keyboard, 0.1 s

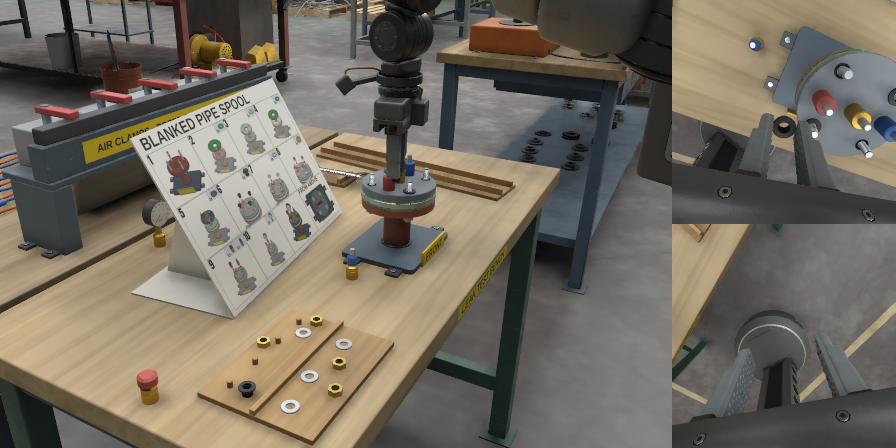R 552 223 1174, 0 100 0, 94 0 35, 57. L 96 358 976, 0 100 0, 35 0 94, 21. Base. Camera 541, 0 42 91, 100 0 0

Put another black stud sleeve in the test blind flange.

L> d13 r6 w19 x5
